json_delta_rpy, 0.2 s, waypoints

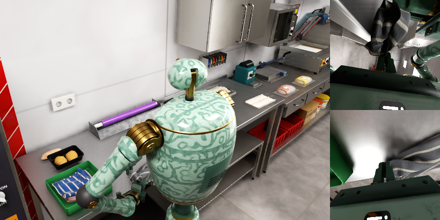R 329 107 47, 1 1 -100, 0 -100 -1, 7. L 217 86 40, 44 -89 -11, -1 -13 99, 4. Base. Camera -669 768 1105, 64 -59 -48, -67 -75 3

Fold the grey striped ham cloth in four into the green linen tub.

{"right": {"position": {"x": 3.4, "y": -6.5, "z": 22.8}, "rotation": {"roll": -0.3, "pitch": -0.3, "yaw": -1.1}, "grip": 0.04}, "left": {"position": {"x": 4.9, "y": -1.6, "z": 12.4}, "rotation": {"roll": 3.1, "pitch": -3.4, "yaw": -2.2}, "grip": 0.05}}
